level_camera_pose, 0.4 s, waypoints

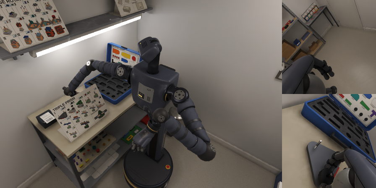R -538 1153 1262, 1 100 0, 63 0 78, 33, tips 15 22 124, 24 70 125, 7 70 126, -10 43 56, -22 41 51. L 12 807 538, 0 100 0, 85 0 53, 21, tips 15 -29 125, 24 -65 125, 7 -65 125, -10 -41 66, -21 -39 60. Base. Camera 1192, 1 64 77, 100 -2 0
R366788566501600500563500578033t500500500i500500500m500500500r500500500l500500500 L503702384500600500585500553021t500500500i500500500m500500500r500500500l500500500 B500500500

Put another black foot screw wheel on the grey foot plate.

R366790566500600500563499578017t502516496i499492499m499493498l500500501 L503702384500600500585500553022i500500499l499500499 B501500500
